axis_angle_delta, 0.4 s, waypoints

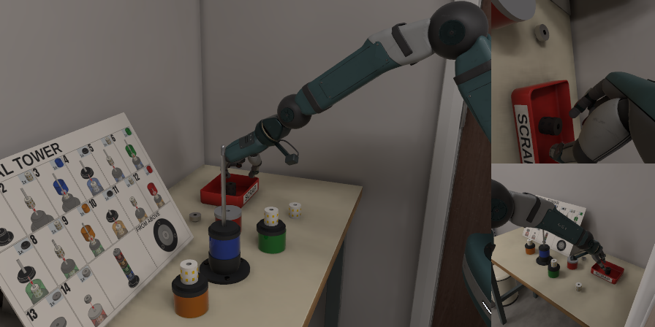R 625 -281 71, 11 -54 -84, 98 19 0, 27, tips 15 18 125, 15 76 126, 6 43 74. Camera 483 840 506, 11 -93 -34, -99 -11 0

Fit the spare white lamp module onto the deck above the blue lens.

position: -13.4 9.8 -0.6; rotation: 0.09 0.00 1.00 3.6; gripper: 2.7; thumb: 0.0 0.0 0.0; index: 0.0 0.0 0.0; middle: 0.0 0.0 -0.1
